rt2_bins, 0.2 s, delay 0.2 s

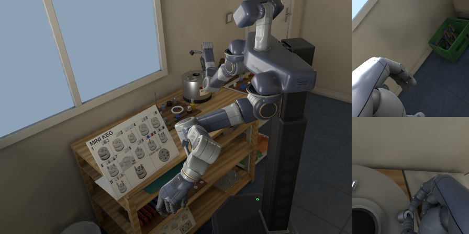R 188 -786 184, 0 0 -100, 2 -100 0, 3, tips 17 33 107, 18 57 108, 6 44 64, -10 42 58, -22 41 52. L 445 502 258, 0 0 -100, -95 -33 0, 45, tips 15 -17 124, 24 -76 126, 7 -77 125, -10 -40 66, -21 -39 60. Base. Camera 406 1125 979, 1 -85 -52, -100 4 -8

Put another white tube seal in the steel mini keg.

0 128 128 128 128 128 128 233 128 126 128 127 131 128 128 128 128 128 128 128 128 128 128 128 128 128 128 128 128 137 128 128 128 128 128 128 128 128 128 128 128 128 128 128 128 128 128 128
